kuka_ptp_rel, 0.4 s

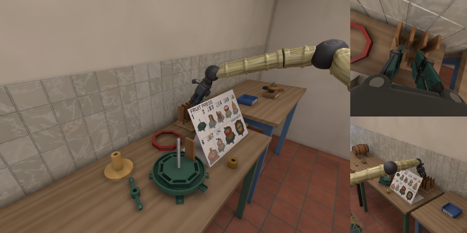R joints 118 38 51 79 103 48 26, 992 -291 181, 48 9 -87, 18 -98 0, 30. Torso joints 564. Base. Camera 301 409 575, 71 -54 -45, -62 -78 -2

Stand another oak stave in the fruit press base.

PTP_REL {A1 -0.65, A2 -0.25, A3 -0.68, A4 0.54, A5 -1.11, A6 -0.96, A7 1.08}
